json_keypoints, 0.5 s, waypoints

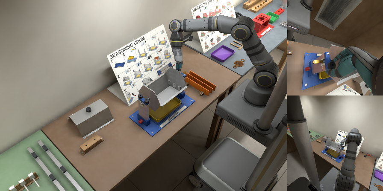R 418 222 189, 1 1 -100, -72 69 0, 17, tips 13 19 104, 13 60 105, 5 36 62. Base. Camera -236 1101 1116, 50 -48 -72, -70 -72 -1
{"arm": {"points": [416.7, 221.5, 308.6, 431.6, 209.5, 188.6, 404.8, 235.2, 188.5], "thumb": [12.6, 18.6, 104.2], "index": [12.8, 60.3, 105.2], "middle": [5.4, 36.4, 62.3]}, "base": [0.0, 0.0, 0.000]}

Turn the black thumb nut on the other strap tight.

{"arm": {"points": [418.0, 221.1, 307.8, 436.4, 224.4, 187.8, 399.4, 218.3, 187.8], "thumb": [12.7, 18.5, 104.2], "index": [12.8, 59.8, 105.2], "middle": [5.3, 36.4, 62.2]}, "base": [0.0, -0.2, 0.000]}
